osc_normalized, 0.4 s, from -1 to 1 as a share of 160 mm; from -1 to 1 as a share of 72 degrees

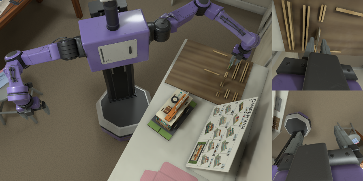R 329 -460 231, 0 0 -100, 0 -100 0, 94. L 192 699 80, -7 -9 -99, -66 -74 12, 22. Base. Camera 918 -74 1298, -48 10 -87, 24 97 -3

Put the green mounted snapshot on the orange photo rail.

[0.000, 0.000, 0.000, 0.000, 0.000, 0.000, -1.00, -0.003, -0.001, -0.034, 0.000, 0.000, 0.000, 0.52, 0.000, 0.000, 0.000]
